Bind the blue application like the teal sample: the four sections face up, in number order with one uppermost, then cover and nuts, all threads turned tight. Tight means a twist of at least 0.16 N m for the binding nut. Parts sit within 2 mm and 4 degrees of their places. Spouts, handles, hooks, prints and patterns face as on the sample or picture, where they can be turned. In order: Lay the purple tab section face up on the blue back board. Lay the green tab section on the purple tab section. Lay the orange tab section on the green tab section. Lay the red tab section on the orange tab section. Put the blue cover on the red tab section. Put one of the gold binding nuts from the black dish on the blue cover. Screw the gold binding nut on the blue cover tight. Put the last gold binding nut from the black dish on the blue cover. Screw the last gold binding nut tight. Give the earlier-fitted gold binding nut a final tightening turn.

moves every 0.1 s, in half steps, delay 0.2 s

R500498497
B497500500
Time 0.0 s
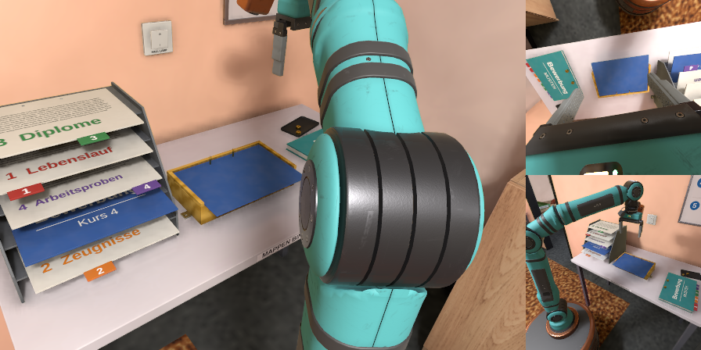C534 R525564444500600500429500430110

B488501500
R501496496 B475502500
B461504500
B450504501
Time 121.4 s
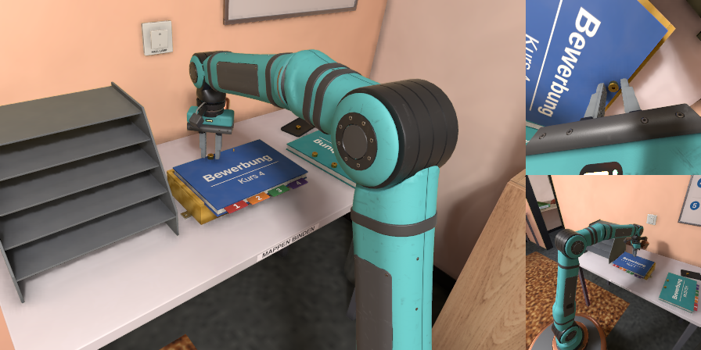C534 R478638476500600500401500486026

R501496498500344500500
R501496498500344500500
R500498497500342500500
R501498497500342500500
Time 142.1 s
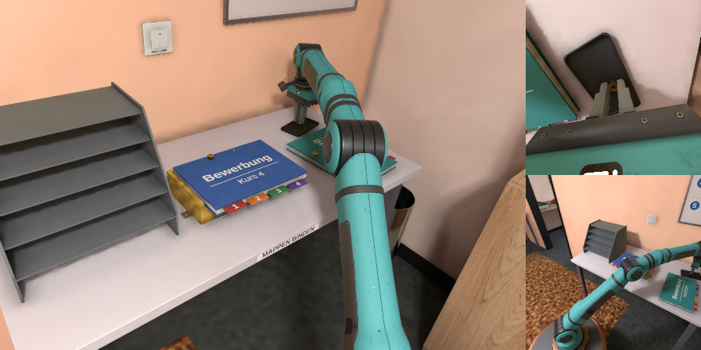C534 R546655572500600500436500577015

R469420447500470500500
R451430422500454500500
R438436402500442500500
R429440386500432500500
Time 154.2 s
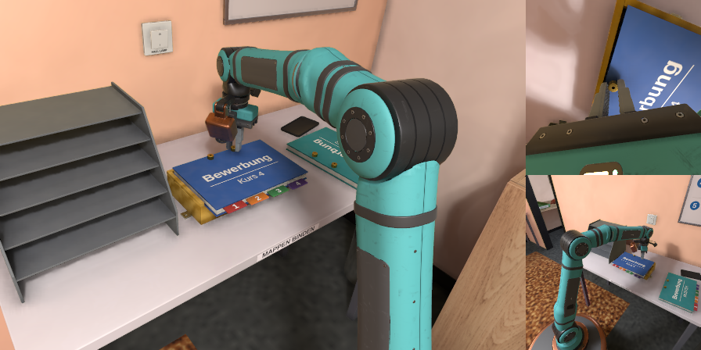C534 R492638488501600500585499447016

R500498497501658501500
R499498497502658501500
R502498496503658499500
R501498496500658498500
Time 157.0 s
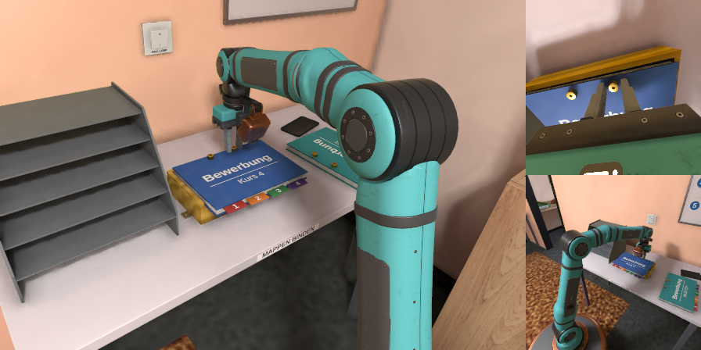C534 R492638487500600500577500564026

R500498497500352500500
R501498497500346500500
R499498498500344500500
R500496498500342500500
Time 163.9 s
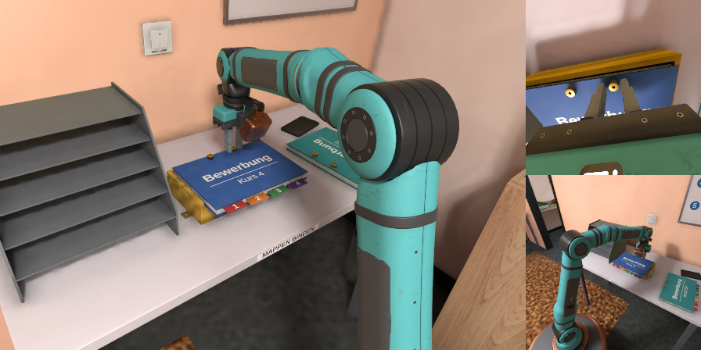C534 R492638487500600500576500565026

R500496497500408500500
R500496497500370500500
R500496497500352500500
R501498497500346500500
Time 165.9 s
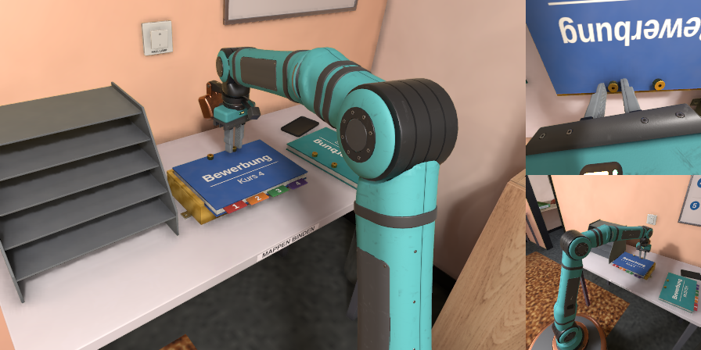C534 R492638487501600500443500418026

R500496498500344500500
R500496498500344500500
R500496498500342502500
R501498498499342502500
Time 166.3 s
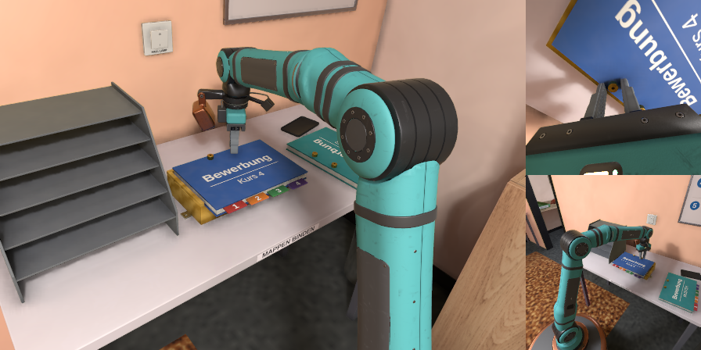C534 R492638487500600500532500405026

R500498497499342502500
R500498497500342500500
R501496497500350500500
R499496498500388500500
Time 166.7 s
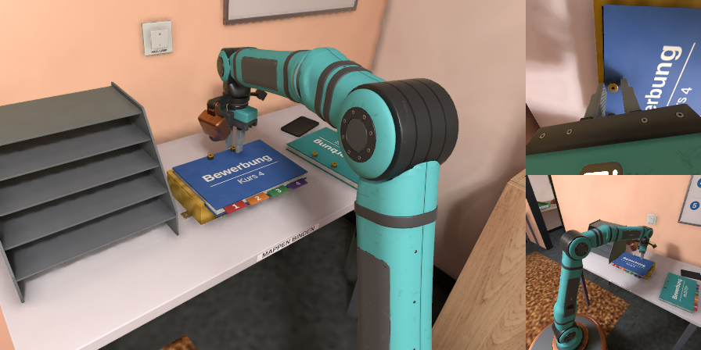C534 R492638488500600500587500450026

R500496498500434500500
hold
R501498496500490500486
hold
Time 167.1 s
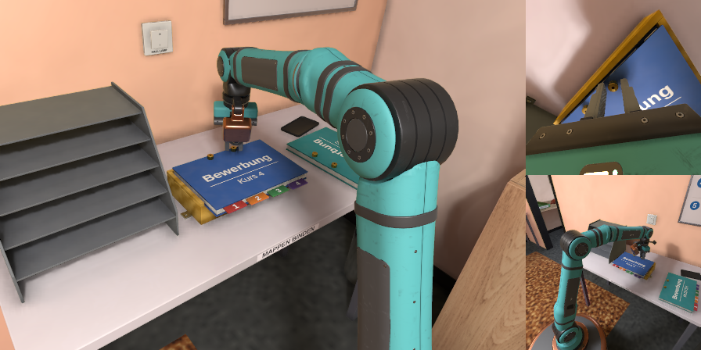C534 R492638488500600500599500514026

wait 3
R500496498500500500495
hold
hold
R500496498500546498500
R500496498500592498500
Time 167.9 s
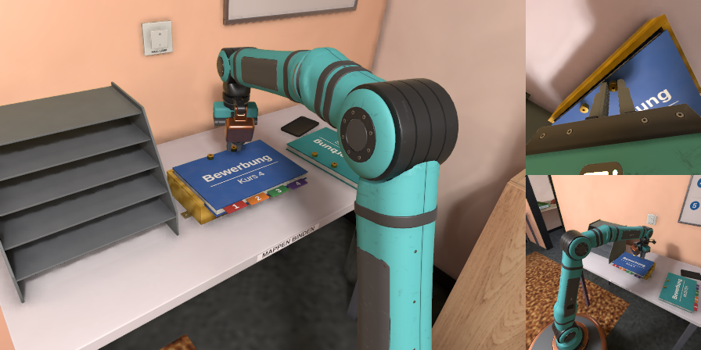C534 R492638487500600500598500519016

R500498498500634498500
R500498498502650500500
R500498498502656500500
R499498498502656499500
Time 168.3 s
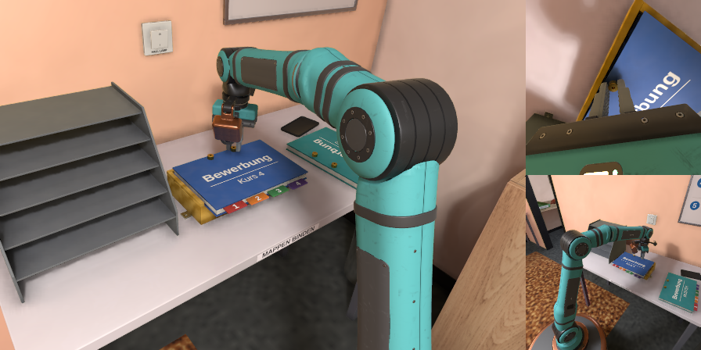C534 R492638487500600499597499474016

R501498497502656499500
R500498497500658500500
R499498497500658500500
R501498498500658500500
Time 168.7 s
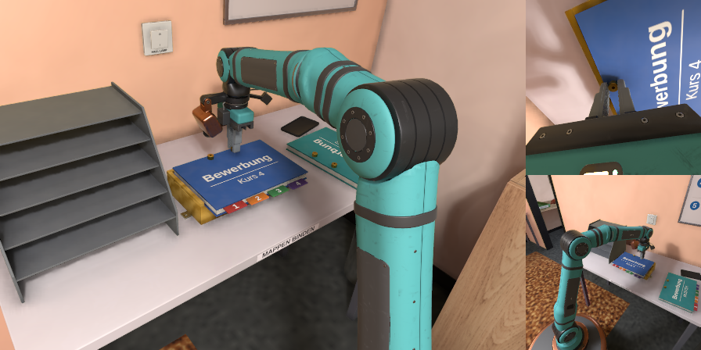C534 R492638487500600500547499412016

R500498498502658498500
R500498496502658498500
R501498496501658498500
R501498497502658499500
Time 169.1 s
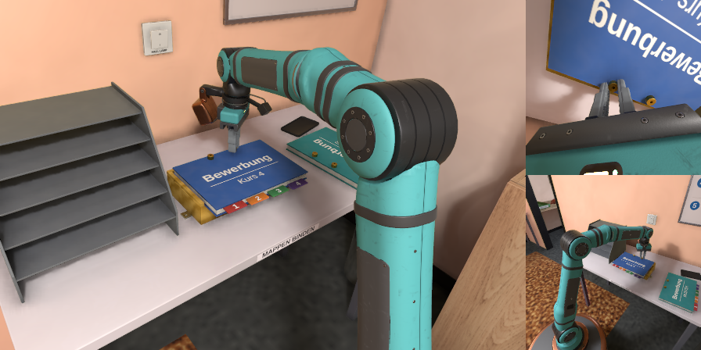C534 R492638488500600499467500406016

R500498497502658499500
R500498497501658498500
R499498497501658498500
R499498496501658498500
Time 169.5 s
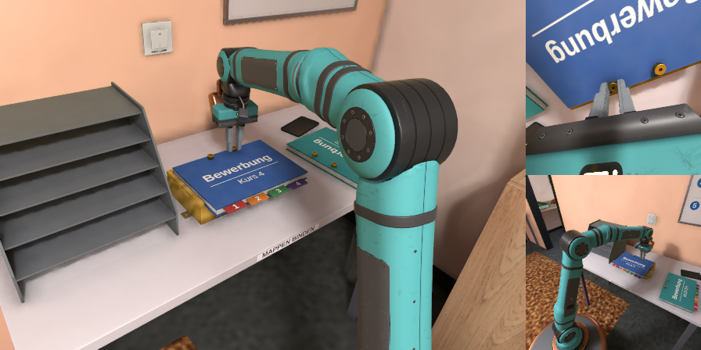C534 R492638488500600500404500471016

R500498496500656498500
R500498496502656500500
R499498496502658499500
R501496497500658500500
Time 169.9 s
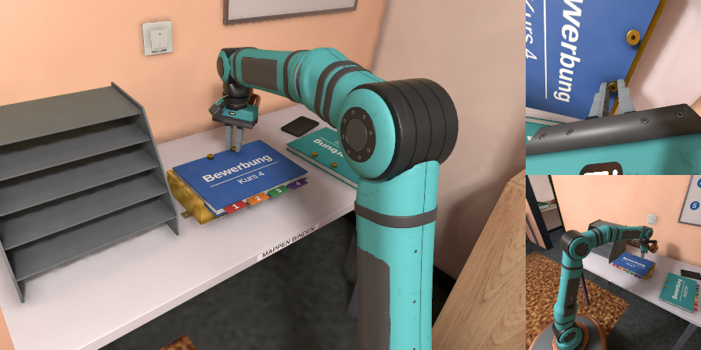C534 R492638488500600500409500541016

R500498497500658500500
R500498497500658500500
R499498497500658500500
R498496498500658500500
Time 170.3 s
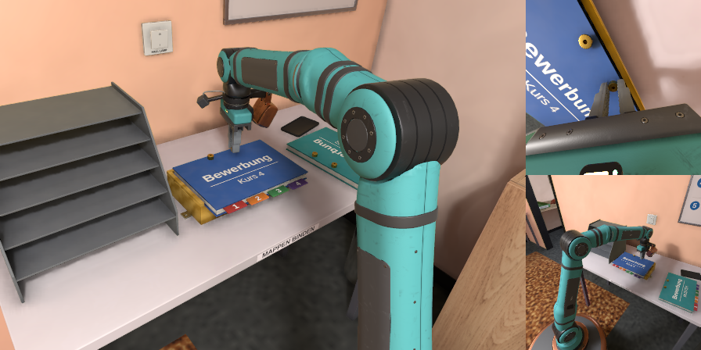C534 R492638488500600500469500595016

R498498498500658500500
R500498498500650500510
R499498498500612500500
R500496497
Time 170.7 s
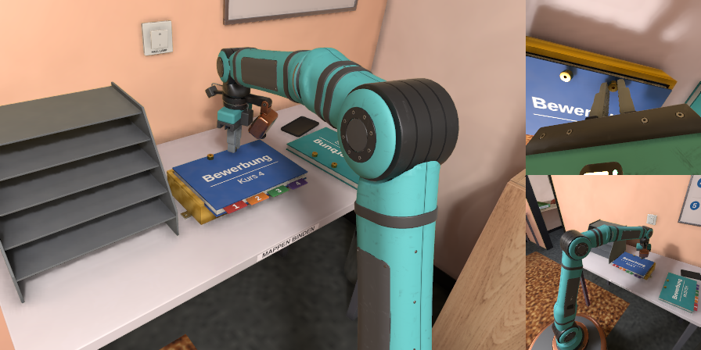C534 R492638487500600500549500587017

hold
R500496497500502500500
R500496497500456500500
R500498497500410500500
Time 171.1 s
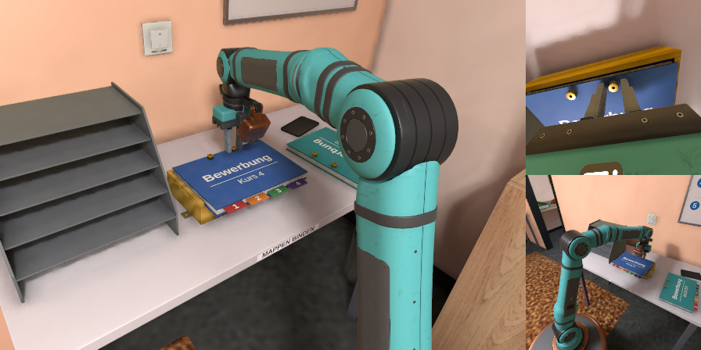C534 R492638487500600500578500562026

R500498497500370500500
R500498497500352500500
R501498497500346500500
R501496497500344500500
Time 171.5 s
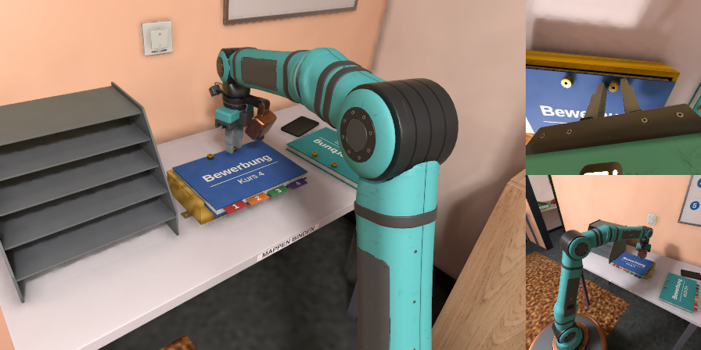C534 R492638487500600500544500590026

R500496498500342500500
R500496498500342500500
R501498498500342500500
R499498497500342500500
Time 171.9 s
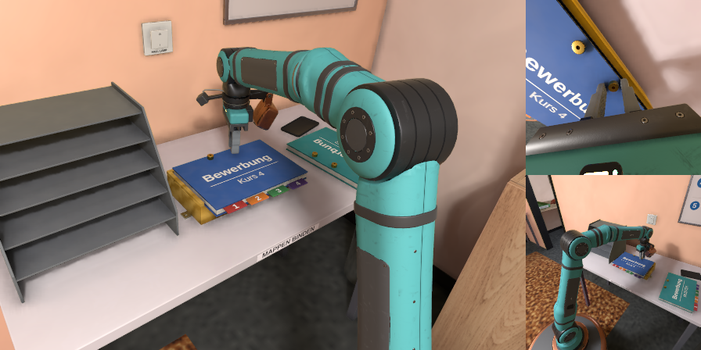C534 R492638488500600500464500593026

R500498497499342502500
R500496497498342501500
R501496497501342502500
R501496498501342502500
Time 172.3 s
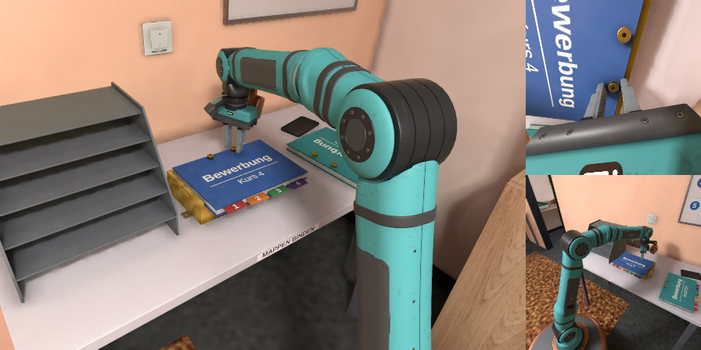C534 R492639488501600499404501527026

R500496496500342502500
R500498498500342500500
R501498498500342500500
R501498498500342500500
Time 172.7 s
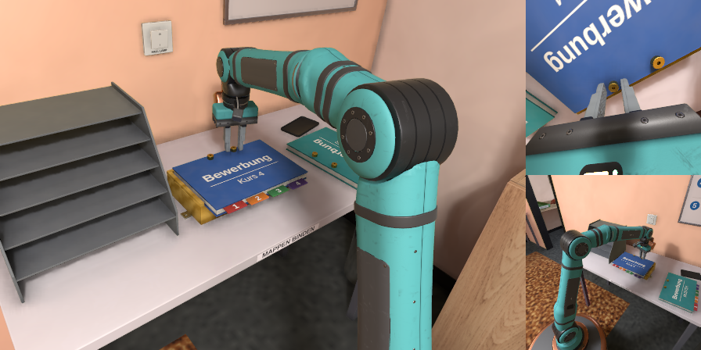C534 R492638487500600500410500456026

R500496497499342501500
R501496497498344501500
R499496498498344501500
R500498498500342500500
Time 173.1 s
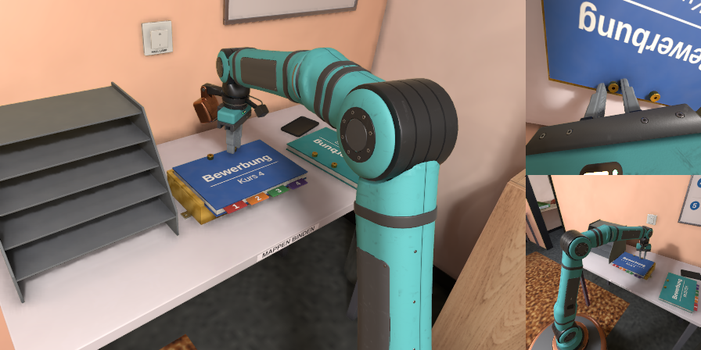C534 R492638487501600500472500404026

R500498498500342502500
R501498496500342502500
R501496498499342502500
R500496497500342500500
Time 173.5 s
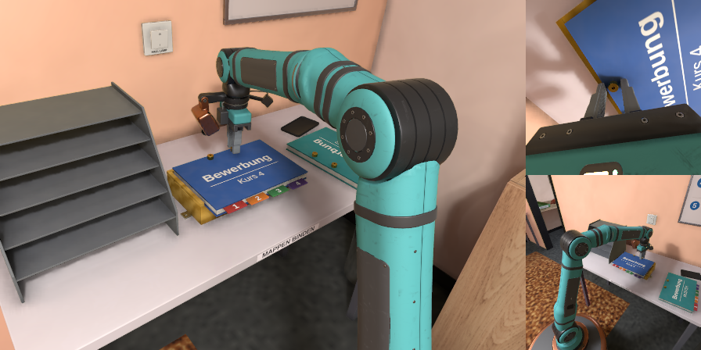C534 R492639487500600500551500414026

R500496497500342500500
R501498497500350500500
R499498498500388500500
R500498498
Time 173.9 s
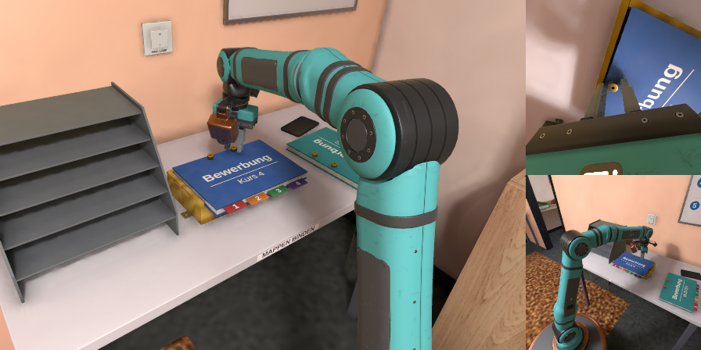C534 R492638487500600500598500480026

hold
R500496498500490500483
hold
hold
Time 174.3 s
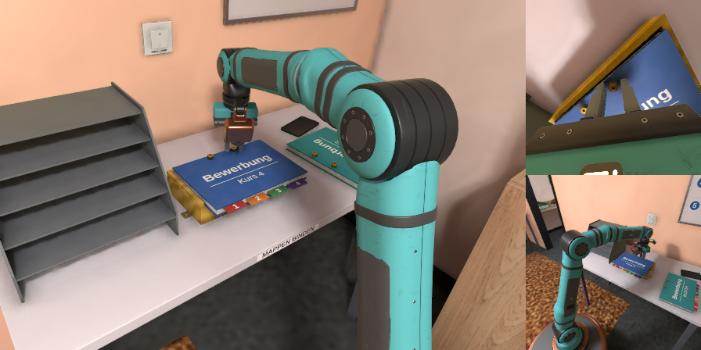C534 R492639487500600500598500518022

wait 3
R500496498500548500500
R501496496500594498500
R501496496500634498500
R500496496500650498500
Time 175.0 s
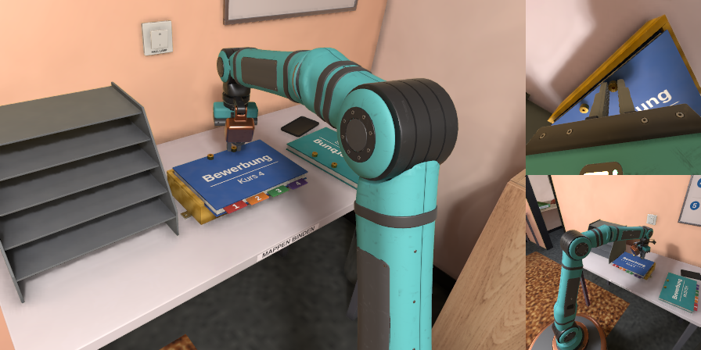C534 R492639488500600500599500516016

R499496496502654500500
R499496498502656499500
R501496497502656499500
R500496497500658500500
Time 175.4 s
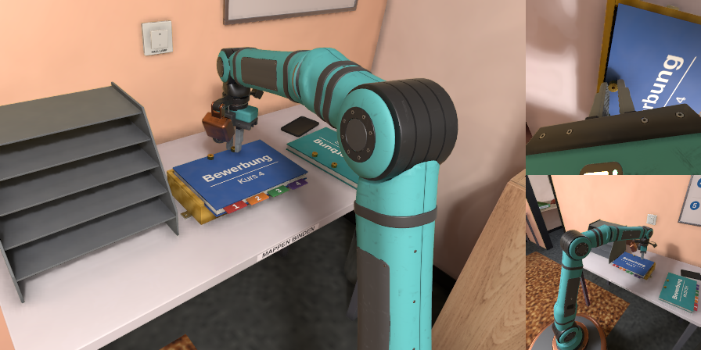C534 R492639487500600500584500446016

R499496497500658500500
R499496497500658500500
R500496498500658500500
R500496498500658500500
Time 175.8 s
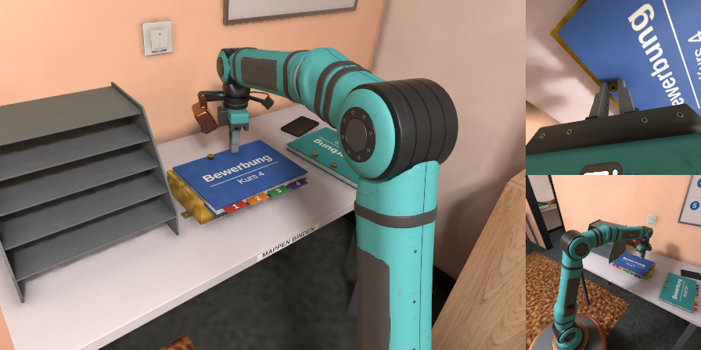C534 R492639487500600500518500402016

R500496498500658500500
R501496497502658499500
R500496497502658499500
R500496497501658498500
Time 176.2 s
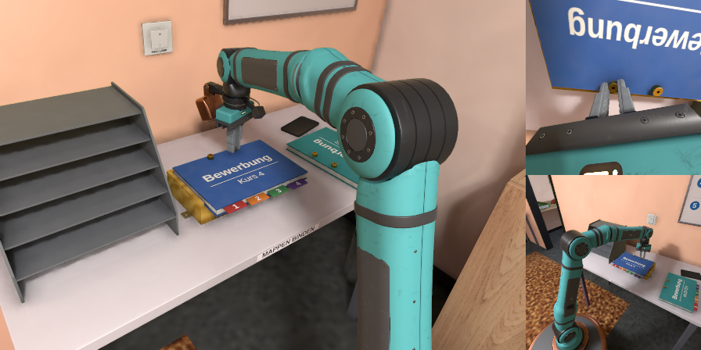C534 R492639488500600500440500420016

R499496497501658498500
R499496496501658498500
R500496496500658498500
R500496496500658498500
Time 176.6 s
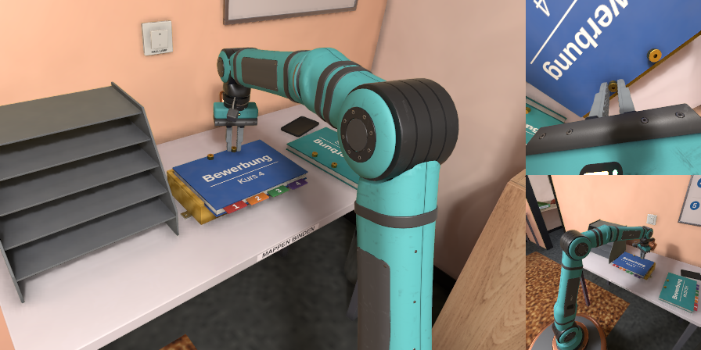C534 R492639488500600500400500491016

R501496496499658498500
R501496497499658498500
R500496497500658500500
R500496497500658500500
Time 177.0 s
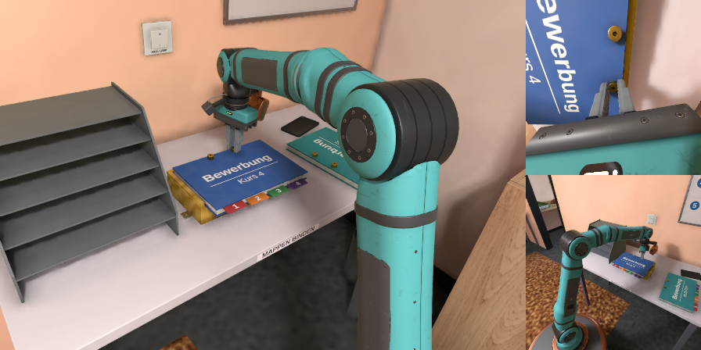C534 R492639488500600500426500567016

R499496497500658500500
R500496498500658500500
R500496496500658500500
R500496498500650500500
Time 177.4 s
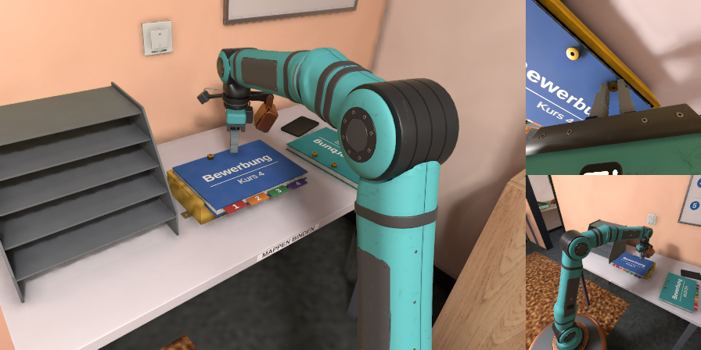C534 R492639488500600500500500600016

R501496497500612500500
hold
R500498497
R500496497500510500500
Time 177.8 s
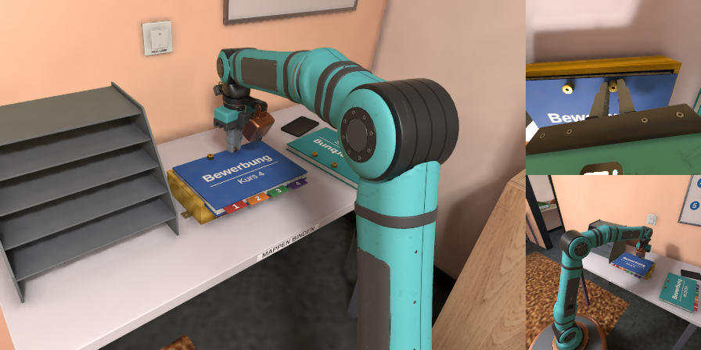C534 R492639488500600500570500571015

hold
hold
hold
R500496497500500500511
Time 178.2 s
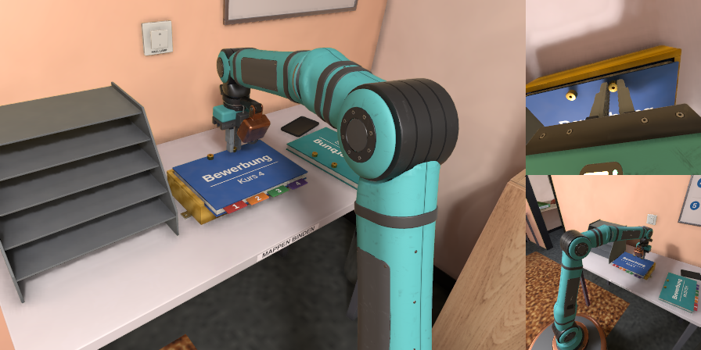C534 R492639487500600500579500562015

hold
hold
hold
R500498497500492500500
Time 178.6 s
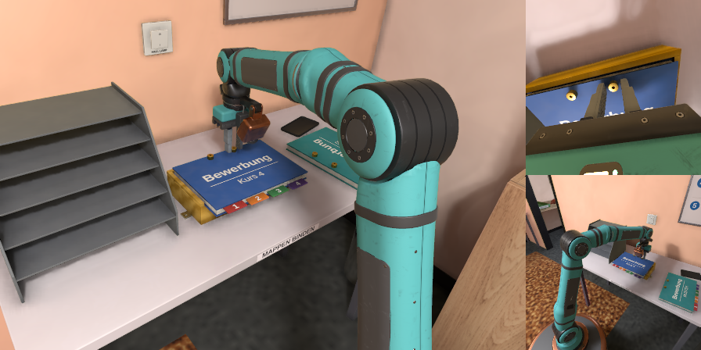C534 R492638487500600500579500562026

R500498497500454500500
R500498497500410500500
R500498497500374500500
R500498497500354500500
R501498497500348500500
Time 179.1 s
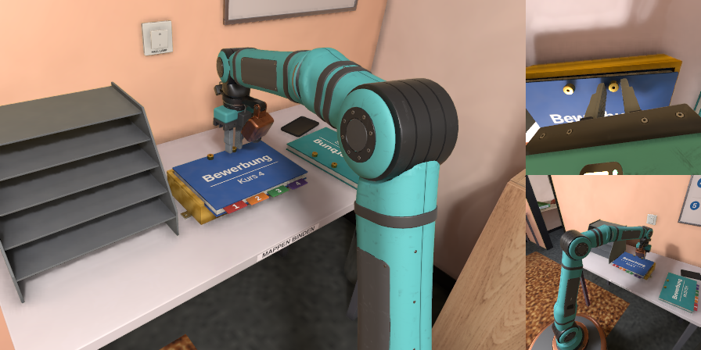C534 R492639487500600500560500580026

R501496497500346500500
R500496498500344500500
R500496498500344500500
R500498498500344500500
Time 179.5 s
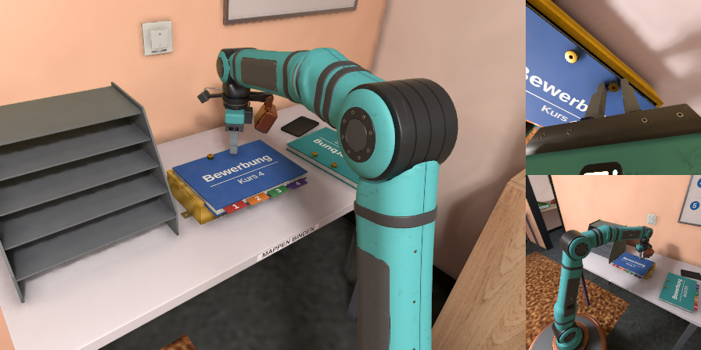C534 R492639487500600500486500599026

R501498498500344500500
R500498497499344502500
R500496497500344503500
R501496497501344502500
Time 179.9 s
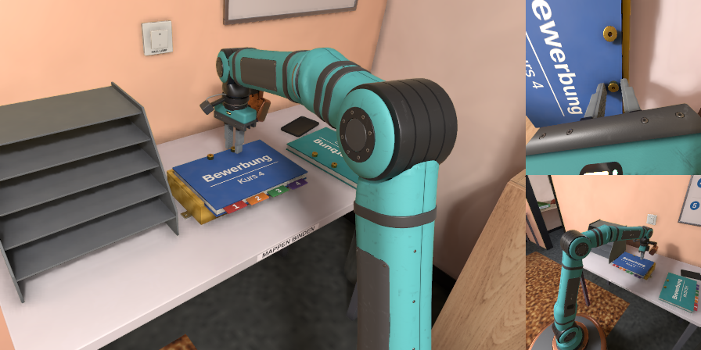C534 R492639488501600500418501557026

R501496497501346502500
R500496498500346500500
R500498498500344500500
R499498497500344500500
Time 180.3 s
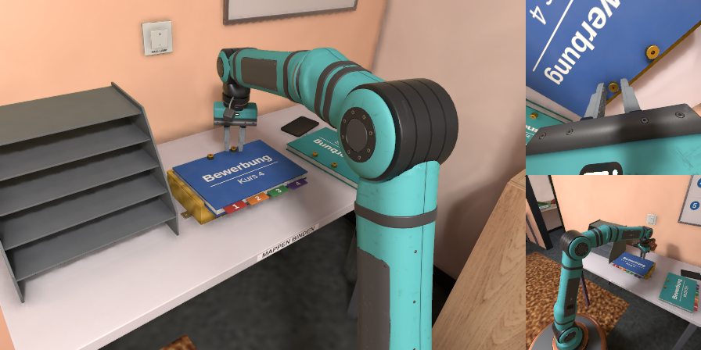C534 R492639487500600500402500480026

R499498497499352502500
R500496497499390502500
R500496497500434500500
hold
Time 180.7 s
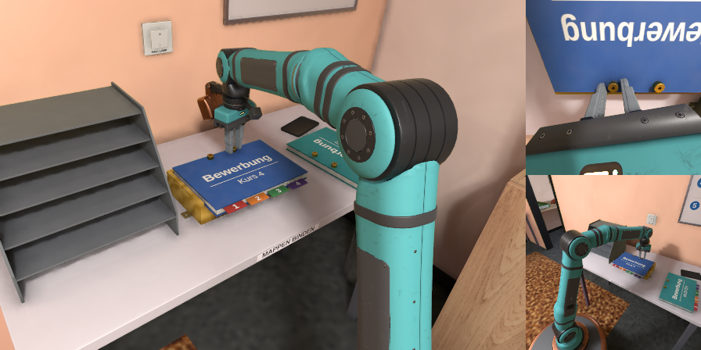C534 R492639487500600500447500415026

R501498497500490500483
hold
hold
hold
